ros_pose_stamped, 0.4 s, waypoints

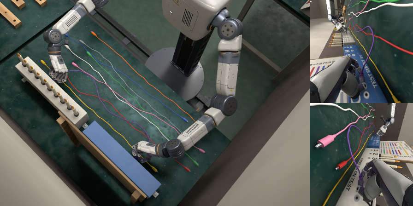R 718 -285 47, 72 5 -69, -7 100 0, 1, tips 19 35 106, 19 57 108, 7 45 62, -10 43 56, -22 42 51. L 718 285 48, 73 -5 -68, 7 100 1, 1, tips 19 -35 106, 20 -58 108, 7 -45 62, -10 -43 56, -22 -42 51. Base. Camera 933 434 1490, -31 -18 -93, -68 73 9
right_pose: {position: {x: 0.7179, y: -0.2850, z: 0.0469}, orientation: {x: -0.030, y: 0.918, z: 0.014, w: 0.395}}
right_gripper: {position: 0.0011}
right_thumb: {thumb_x: 0.0186, thumb_y: 0.0350, thumb_z: 0.1060}
right_index: {index_x: 0.0193, index_y: 0.0574, index_z: 0.1079}
right_middle: {middle_x: 0.0065, middle_y: 0.0448, middle_z: 0.0623}
right_ring: {ring_x: -0.0104, ring_y: 0.0427, ring_z: 0.0557}
right_little: {little_x: -0.0219, little_y: 0.0417, little_z: 0.0507}
left_pose: {position: {x: 0.7180, y: 0.2851, z: 0.0478}, orientation: {x: 0.032, y: 0.916, z: -0.011, w: 0.399}}
left_gripper: {position: 0.0010}
left_thumb: {thumb_x: 0.0189, thumb_y: -0.0352, thumb_z: 0.1061}
left_index: {index_x: 0.0195, index_y: -0.0576, index_z: 0.1076}
left_middle: {middle_x: 0.0065, middle_y: -0.0449, middle_z: 0.0624}
left_ring: {ring_x: -0.0104, ring_y: -0.0429, ring_z: 0.0558}
left_little: {little_x: -0.0219, little_y: -0.0418, little_z: 0.0510}
base: {forward: 0.0000, left: 0.0000, turn_left: 0.000}

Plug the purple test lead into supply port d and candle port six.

right_pose: {position: {x: 0.7349, y: -0.2856, z: 0.0449}, orientation: {x: -0.028, y: 0.919, z: 0.010, w: 0.394}}
right_gripper: {position: 0.0000}
right_thumb: {thumb_x: 0.0193, thumb_y: 0.0527, thumb_z: 0.0953}
right_index: {index_x: 0.0216, index_y: 0.0412, index_z: 0.0979}
right_middle: {middle_x: 0.0065, middle_y: 0.0446, middle_z: 0.0630}
right_ring: {ring_x: -0.0106, ring_y: 0.0430, ring_z: 0.0556}
right_little: {little_x: -0.0215, little_y: 0.0417, little_z: 0.0506}
left_pose: {position: {x: 0.7349, y: 0.2845, z: 0.0458}, orientation: {x: 0.028, y: 0.917, z: -0.009, w: 0.397}}
left_gripper: {position: 0.0001}
left_thumb: {thumb_x: 0.0202, thumb_y: -0.0531, thumb_z: 0.0960}
left_index: {index_x: 0.0224, index_y: -0.0415, index_z: 0.0976}
left_middle: {middle_x: 0.0066, middle_y: -0.0446, middle_z: 0.0631}
left_ring: {ring_x: -0.0107, ring_y: -0.0432, ring_z: 0.0556}
left_little: {little_x: -0.0215, little_y: -0.0417, little_z: 0.0510}
base: {forward: 0.0000, left: 0.0001, turn_left: 0.000}
